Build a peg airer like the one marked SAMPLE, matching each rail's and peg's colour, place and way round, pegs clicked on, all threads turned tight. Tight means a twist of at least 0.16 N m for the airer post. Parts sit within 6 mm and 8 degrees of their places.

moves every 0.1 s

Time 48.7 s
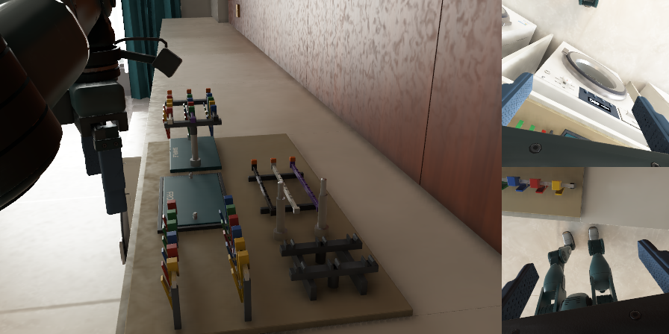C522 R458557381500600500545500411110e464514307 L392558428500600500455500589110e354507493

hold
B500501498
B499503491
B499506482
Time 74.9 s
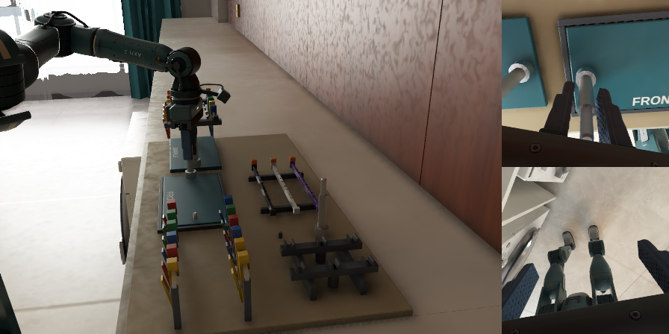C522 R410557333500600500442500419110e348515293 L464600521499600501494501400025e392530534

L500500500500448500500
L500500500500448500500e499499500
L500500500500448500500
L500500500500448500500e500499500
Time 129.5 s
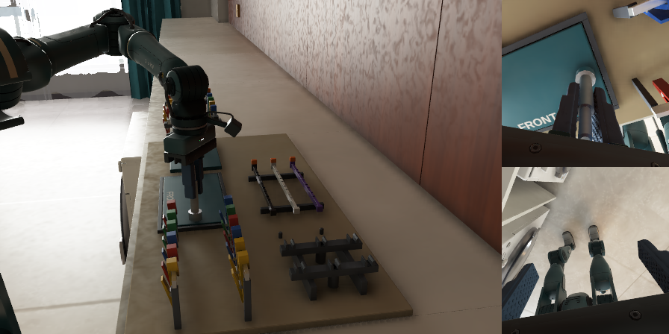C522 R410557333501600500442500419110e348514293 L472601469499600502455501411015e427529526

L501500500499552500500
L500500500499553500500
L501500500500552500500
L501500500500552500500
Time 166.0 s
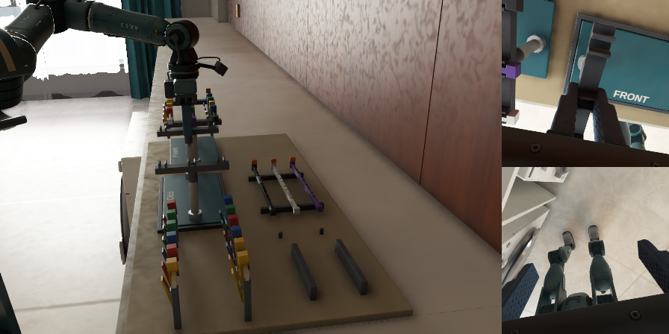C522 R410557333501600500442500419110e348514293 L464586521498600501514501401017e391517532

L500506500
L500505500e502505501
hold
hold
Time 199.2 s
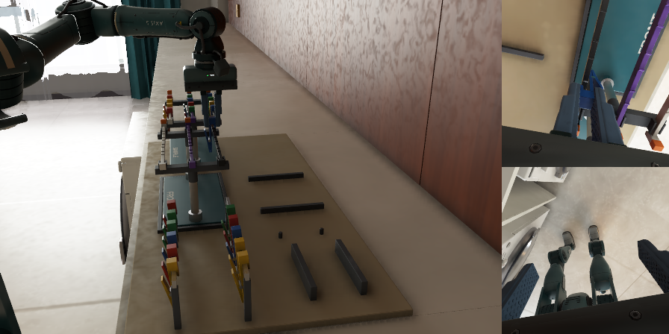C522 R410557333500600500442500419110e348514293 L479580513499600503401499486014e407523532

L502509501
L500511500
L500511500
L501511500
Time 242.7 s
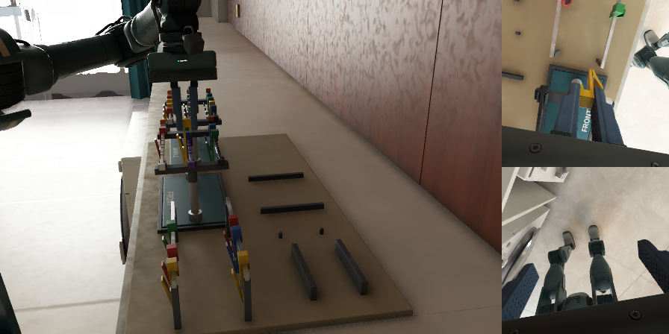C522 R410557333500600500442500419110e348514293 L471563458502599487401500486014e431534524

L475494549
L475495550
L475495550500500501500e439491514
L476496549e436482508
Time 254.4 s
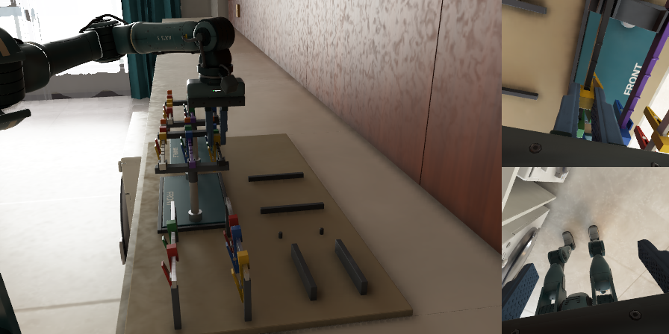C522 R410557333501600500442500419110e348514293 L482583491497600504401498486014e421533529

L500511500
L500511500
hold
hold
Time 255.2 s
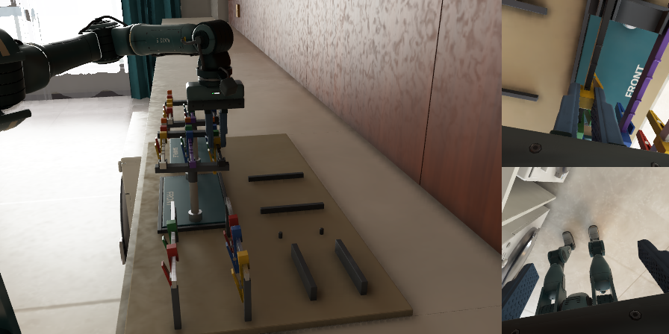C522 R410557333500600500442500419110e348514293 L482584491499600503401499486014e420534529

L499498500
L499498500500500499500
hold
L500500500
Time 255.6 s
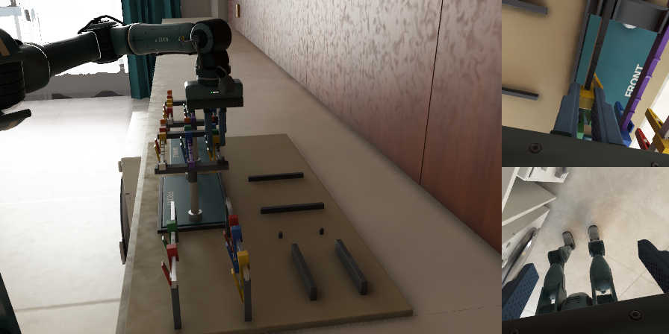C522 R410557333501600500442500419110e348514293 L482583491500600503401500486014e419534530

hold
L500500500500500500515
hold
hold
hold
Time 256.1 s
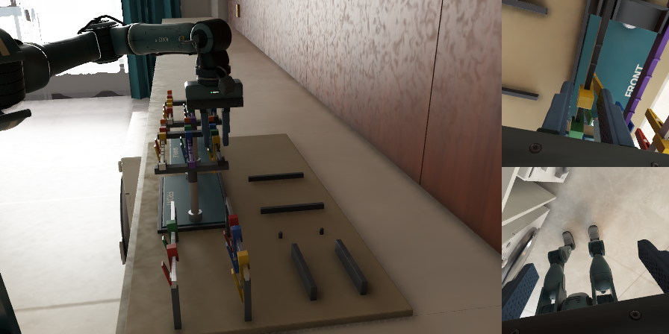C522 R410557333501600500442500419110e348514293 L482583491500600503401500486029e419534530

hold
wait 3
L500488499
L501477496
L503477484
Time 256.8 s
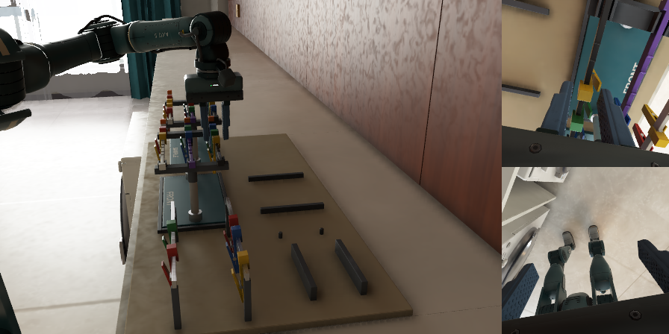C522 R410557333500600500442500419110e348514293 L482578490500600503401500486029e420534529

L505483471
L507493457
L509503448
L509507444
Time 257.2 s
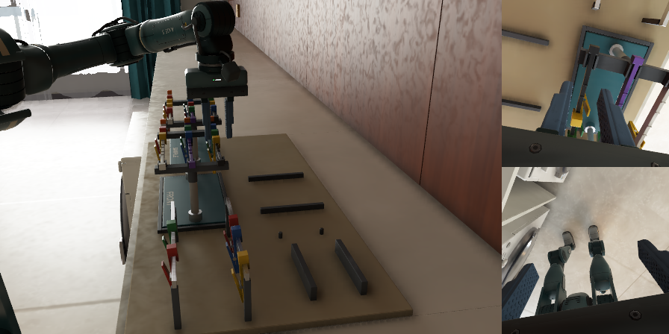C522 R410557333501600500442500419110e348514293 L485575473500600503401500486029e433535523

L509507444
L510507444499500500500
L510507445
L509508445e534505464
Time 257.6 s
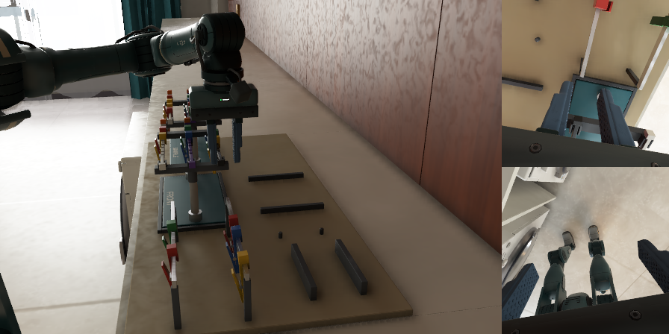C522 R410557333501600500442500419110e348514293 L489578449500600503401500486029e450539509

L509510447e529502464
L507516459e520505471
L505524473
L503523486499500500500
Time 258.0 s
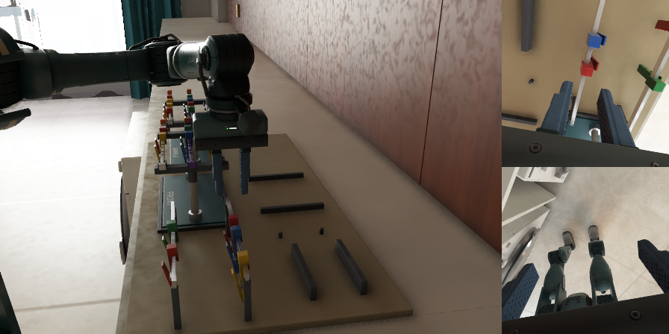C522 R410557333501600500442500419110e348514293 L492585431500600503401500486029e460541496

L501517495
L500508499
L500503501
hold
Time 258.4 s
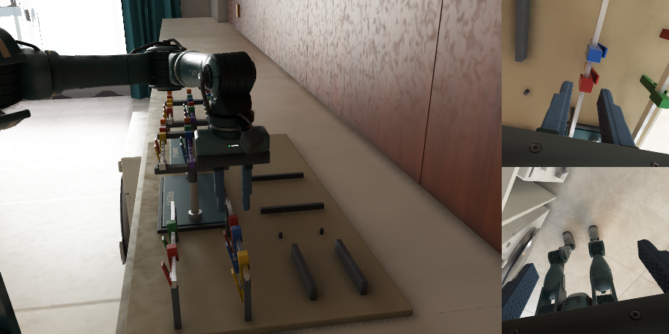C522 R410557333501600500442500419110e348514293 L493590430500600502401500486029e460543496

hold
hold
L499509500
L499519500
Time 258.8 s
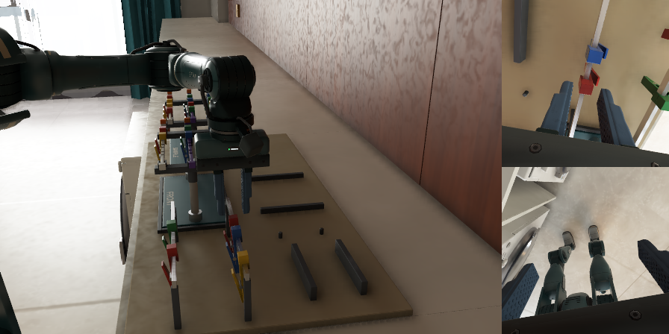C522 R410557333501600500442500419110e348514293 L492592430500600502401500486029e460543496

L500520500
L500515500
L500509500
hold
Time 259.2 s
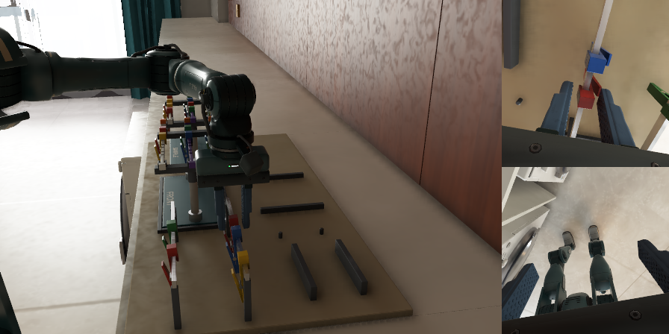C522 R410557333501600500442500419110e348514293 L492598430500600502401500486029e459545496

hold
L500499500500499500471
hold
hold
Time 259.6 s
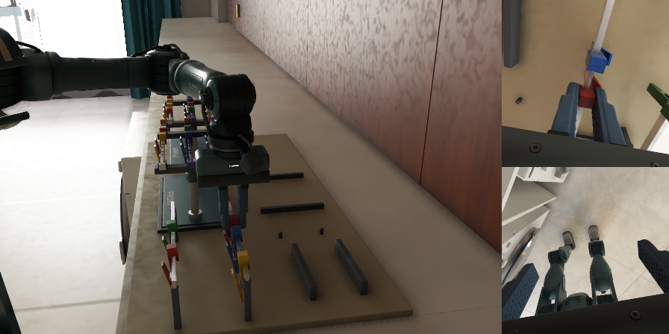C522 R410557333500600500442500419110e348514293 L492598430500600502401500485014e459545496

hold
hold
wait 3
L500489500
L500476500
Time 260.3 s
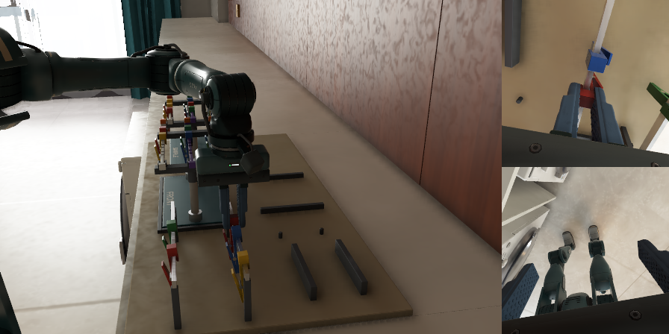C522 R410557333500600500442500419110e348514293 L492596430500600502401500485014e459544496

L499461500499501499500
L498453502
L495455510497500500500
L491462520496500500500
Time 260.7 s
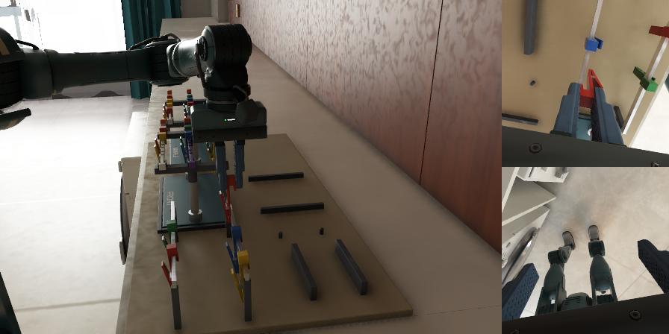C522 R410557333500600500442500419110e348514293 L492578431501600500401501485014e459540497

L486470532495500500500
L482478540495500500500
L480482544495500500500
L480483545495500500500
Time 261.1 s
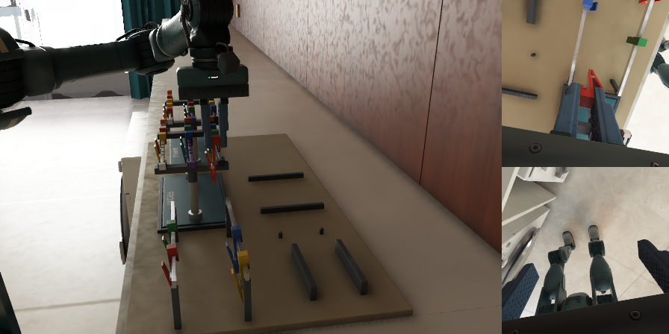C522 R410557333500600500442500419110e348514293 L485567447501600492401500485014e447537512

L480484545496500500500
L480487546497500500500e458499530
L480490547498501500500e456502527
L480494547
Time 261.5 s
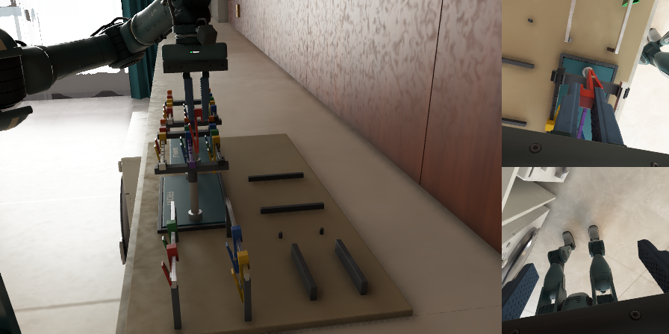C522 R410557333500600500442500419110e347514293 L476561467502599487401500486014e428536526

L480497546e453494519
L482502542502500500500e453486515
L486514533506500501500e461477509
L492527523510499502500e478480503
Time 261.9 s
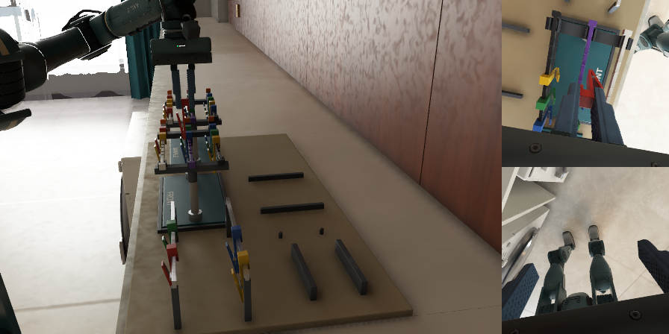C522 R410557333501600500442500419110e348514293 L468563485501599490401500486014e409530532

L497536513510499502500
L499536505508500501500
L500527502505500500500
L500517501
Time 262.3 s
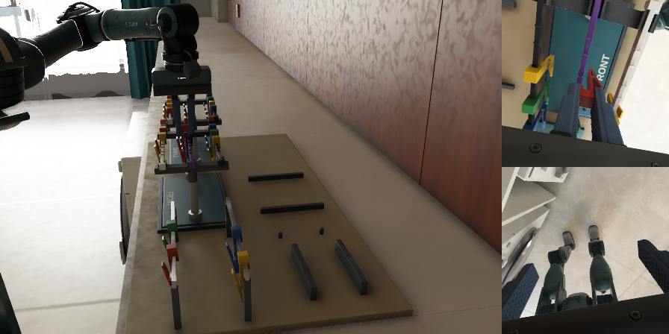C522 R410557333500600500442500419110e348514293 L467577489499600502401499486014e407527532

L500508500
hold
hold
L503501501
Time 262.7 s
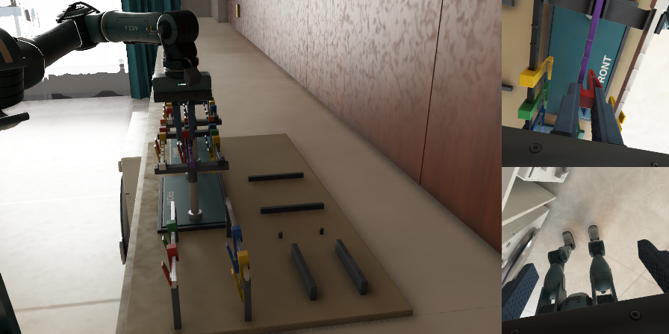C522 R410557333501600500442500419110e348514293 L467579489500600502401500486014e407527532

L506502501
L505506501
L502509500
L500510500
